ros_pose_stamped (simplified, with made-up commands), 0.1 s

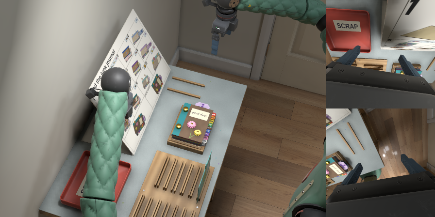R 626 -401 159, -1 0 -100, 0 -100 0, 110. L 754 101 140, -1 0 -100, 0 -100 0, 110. Base. Camera 164 971 1524, 28 -56 -78, -88 -48 3
right_pose: {position: {x: 0.6265, y: -0.4006, z: 0.1590}, orientation: {x: -1.000, y: 0.000, z: 0.004, w: 0.001}}
right_gripper: {position: 0.1100}
left_pose: {position: {x: 0.7536, y: 0.1008, z: 0.1404}, orientation: {x: -1.000, y: 0.000, z: 0.004, w: 0.001}}
left_gripper: {position: 0.1100}
base: {forward: 0.0000, left: 0.0000, turn_left: 0.000}

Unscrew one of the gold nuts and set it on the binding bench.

right_pose: {position: {x: 0.6224, y: -0.4012, z: 0.1617}, orientation: {x: -1.000, y: 0.000, z: 0.002, w: 0.001}}
left_pose: {position: {x: 0.7496, y: 0.1006, z: 0.1439}, orientation: {x: -1.000, y: 0.000, z: 0.002, w: 0.001}}
base: {forward: -0.0377, left: 0.0002, turn_left: 0.001}
